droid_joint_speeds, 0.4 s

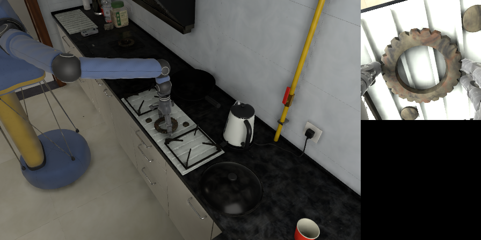R joints 113 72 -130 76 -74 11 16, 683 -816 31, 0 0 -100, 21 98 0, 133, tips 0 -77 177, 15 74 178, -15 82 178. Torso joints 662. Base. Camera 208 -1867 1114, 35 65 -68, 88 -48 -1

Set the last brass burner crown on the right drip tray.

[0.07, 0.00, -0.03, 0.01, -0.04, 0.01, 0.00, 0.28, 0.000, 0.000, 0.000, 0.000, 0.000, 0.000, 0.000, 0.000, 0.000, 0.004, 0.000, 0.000, 0.000]
